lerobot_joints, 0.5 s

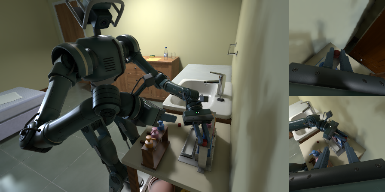R joints 26 51 -5 104 -84 75 -38, 498 -258 287, 42 73 -53, 87 -50 1, 43. L joints 48 -3 -48 60 -124 40 -29, 606 -151 137, 43 -75 -50, -87 -50 -1, 17. Torso joints 447. Base. Camera 642 -641 546, -45 79 -42, 88 46 -8
{"right_j1.pos": 25.8, "right_j2.pos": 51.4, "right_j3.pos": -4.9, "right_j4.pos": 104.5, "right_j5.pos": -84.3, "right_j6.pos": 74.5, "right_j7.pos": -38.2, "right_grip.pos": 39, "left_j1.pos": 47.7, "left_j2.pos": -3.2, "left_j3.pos": -47.8, "left_j4.pos": 59.5, "left_j5.pos": -123.9, "left_j6.pos": 40.3, "left_j7.pos": -28.9, "left_grip.pos": 15, "t1.pos": 446.5, "forward.pos": 0.0, "left.pos": 0.0, "turn_left.pos": 0.0}

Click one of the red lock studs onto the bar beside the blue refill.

{"right_j1.pos": 26.3, "right_j2.pos": 51.2, "right_j3.pos": -5.3, "right_j4.pos": 103.7, "right_j5.pos": -84.3, "right_j6.pos": 74.8, "right_j7.pos": -38.5, "right_grip.pos": 39, "left_j1.pos": 47.3, "left_j2.pos": -4.3, "left_j3.pos": -48.2, "left_j4.pos": 55.0, "left_j5.pos": -121.8, "left_j6.pos": 38.8, "left_j7.pos": -32.4, "left_grip.pos": 9, "t1.pos": 445.4, "forward.pos": -0.1, "left.pos": 0.0, "turn_left.pos": 0.0}
